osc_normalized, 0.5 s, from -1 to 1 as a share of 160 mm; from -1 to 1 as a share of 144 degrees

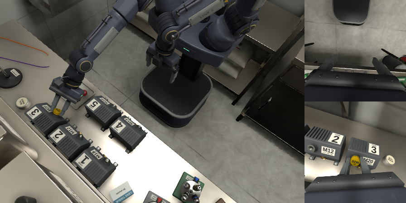R 802 -123 75, 71 0 -70, 25 -94 25, 29. L 437 86 164, 0 0 -100, 0 100 0, 110. Camera 893 351 840, -42 -26 -87, -64 77 8

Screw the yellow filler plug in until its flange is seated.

[0.001, -0.001, 0.001, 0.073, 0.002, -0.076, 1.00, 0.000, 0.000, 0.000, 0.000, 0.000, 0.000, -1.00]
